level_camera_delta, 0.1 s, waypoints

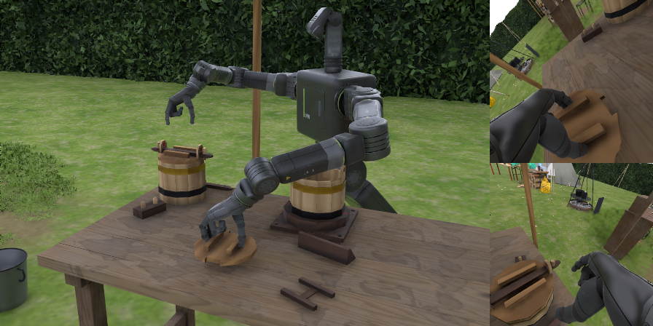R -245 383 1705, 6 91 -42, -99 1 -13, 51, tips 15 2 124, 15 92 126, 6 43 74, -10 40 66, -21 39 60. L -51 562 1089, 1 100 0, 94 -1 -35, 73, tips 15 -4 125, 24 -91 126, 7 -92 125, -10 -42 57, -22 -42 51. Base. Camera 638, 0 31 95, 100 0 0

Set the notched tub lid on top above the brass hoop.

R500500501500500500499t500500500m500500500r500500499l500500499 L527418494499467497486t501481500i499510500m500510499r501501501l501501500 B500500500
